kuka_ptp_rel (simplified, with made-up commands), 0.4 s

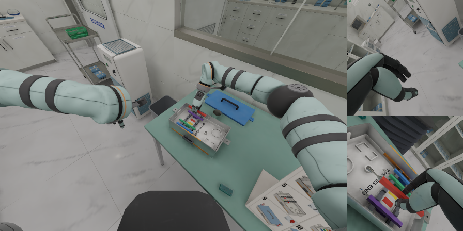R joints 86 37 -79 57 -94 105 41, 541 -124 119, 10 -10 -99, -76 64 -14, 0, tips 13 31 104, 13 50 105, 6 37 59. L joints 95 65 -79 139 129 -142 -163, 387 205 226, 0 0 -100, -64 -76 0, 24, tips 12 -21 105, 18 -57 105, 4 -57 105. Torso joints 242. Base. Head 0 44. Camera 142 1 581, 62 0 -78, 0 -100 0

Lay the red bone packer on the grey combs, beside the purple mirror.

R: PTP_REL {A1 -0.24, A2 -2.68, A3 -0.13, A4 -2.27, A5 -0.06, A6 -0.83, A7 -0.19}
R: GRIP(0.3)
L: PTP_REL {A1 -0.10, A2 0.08, A3 0.07, A4 0.02, A5 -0.07, A6 0.01, A7 -0.08}
L: GRIP(23.1)
